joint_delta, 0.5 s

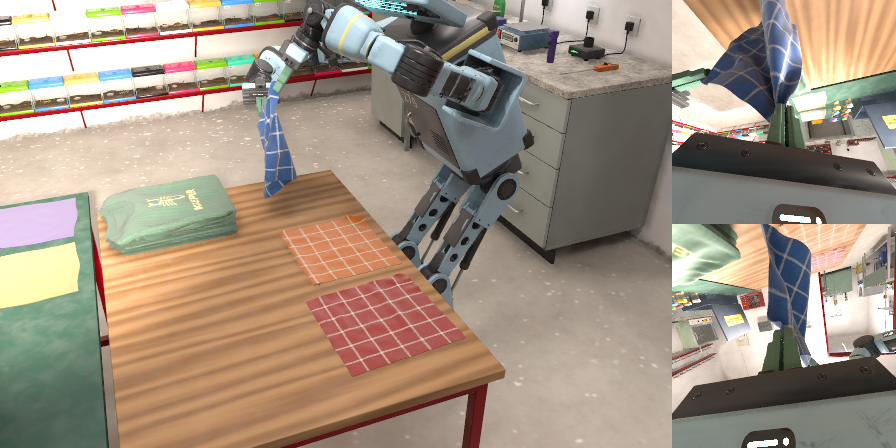R joints 102 49 -78 97 139 -35 -62, 577 -90 1050, 23 93 -27, -97 23 -2, 2. L joints 141 31 -87 98 86 -82 36, 575 99 1184, 55 -14 -82, 48 86 17, 2. Torso joints 416. Base. Camera 999 1635 1693, -30 -81 -50, -93 36 -2

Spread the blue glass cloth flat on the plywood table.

R583473471431459359521503 L471534508497532549328498 B500500500
